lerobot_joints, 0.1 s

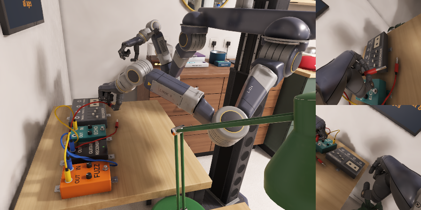R joints 92 38 -22 123 73 -109 -7, 323 -411 222, 27 15 -95, 96 -8 26, 14, tips 17 27 107, 17 68 107, 6 44 74, -10 40 66, -21 39 60. L joints 7 60 -62 78 65 -59 -26, 520 -136 119, 20 -18 -96, -18 96 -21, 2, tips 17 -35 106, 18 -58 108, 6 -45 62, -10 -43 56, -22 -42 51. Torso joints 534. Base. Camera 760 566 475, -50 -76 -42, -85 53 6
{"right_j1.pos": 92.3, "right_j2.pos": 38.3, "right_j3.pos": -22.4, "right_j4.pos": 123.4, "right_j5.pos": 72.9, "right_j6.pos": -108.6, "right_j7.pos": -6.7, "right_grip.pos": 15, "right_thumb_x.pos": 17.3, "right_thumb_y.pos": 26.6, "right_thumb_z.pos": 106.6, "right_index_x.pos": 17.2, "right_index_y.pos": 67.8, "right_index_z.pos": 107.5, "right_middle_x.pos": 5.8, "right_middle_y.pos": 43.8, "right_middle_z.pos": 73.7, "right_ring_x.pos": -9.7, "right_ring_y.pos": 40.3, "right_ring_z.pos": 65.6, "right_little_x.pos": -21.0, "right_little_y.pos": 38.8, "right_little_z.pos": 59.7, "left_j1.pos": 7.4, "left_j2.pos": 60.1, "left_j3.pos": -61.6, "left_j4.pos": 78.0, "left_j5.pos": 64.5, "left_j6.pos": -58.5, "left_j7.pos": -26.3, "left_grip.pos": 2, "left_thumb_x.pos": 17.5, "left_thumb_y.pos": -34.6, "left_thumb_z.pos": 105.8, "left_index_x.pos": 18.3, "left_index_y.pos": -57.7, "left_index_z.pos": 108.2, "left_middle_x.pos": 6.4, "left_middle_y.pos": -45.4, "left_middle_z.pos": 62.3, "left_ring_x.pos": -10.0, "left_ring_y.pos": -43.3, "left_ring_z.pos": 55.6, "left_little_x.pos": -21.9, "left_little_y.pos": -42.1, "left_little_z.pos": 50.5, "t1.pos": 534.0, "forward.pos": 0.0, "left.pos": 0.0, "turn_left.pos": 0.0}

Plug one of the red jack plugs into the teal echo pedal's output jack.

{"right_j1.pos": 92.3, "right_j2.pos": 38.5, "right_j3.pos": -22.4, "right_j4.pos": 123.4, "right_j5.pos": 73.0, "right_j6.pos": -108.6, "right_j7.pos": -6.5, "right_grip.pos": 15, "right_thumb_x.pos": 17.4, "right_thumb_y.pos": 26.7, "right_thumb_z.pos": 106.6, "right_index_x.pos": 17.1, "right_index_y.pos": 67.8, "right_index_z.pos": 107.4, "right_middle_x.pos": 5.7, "right_middle_y.pos": 43.9, "right_middle_z.pos": 73.9, "right_ring_x.pos": -9.8, "right_ring_y.pos": 40.6, "right_ring_z.pos": 65.3, "right_little_x.pos": -20.7, "right_little_y.pos": 38.7, "right_little_z.pos": 59.7, "left_j1.pos": 8.6, "left_j2.pos": 61.6, "left_j3.pos": -61.7, "left_j4.pos": 76.5, "left_j5.pos": 66.5, "left_j6.pos": -53.8, "left_j7.pos": -41.4, "left_grip.pos": 0, "left_thumb_x.pos": 18.5, "left_thumb_y.pos": -44.6, "left_thumb_z.pos": 100.8, "left_index_x.pos": 20.3, "left_index_y.pos": -46.7, "left_index_z.pos": 102.2, "left_middle_x.pos": 6.4, "left_middle_y.pos": -45.5, "left_middle_z.pos": 62.3, "left_ring_x.pos": -10.0, "left_ring_y.pos": -43.6, "left_ring_z.pos": 55.1, "left_little_x.pos": -21.2, "left_little_y.pos": -41.3, "left_little_z.pos": 51.1, "t1.pos": 533.2, "forward.pos": 0.0, "left.pos": 0.0, "turn_left.pos": 0.0}
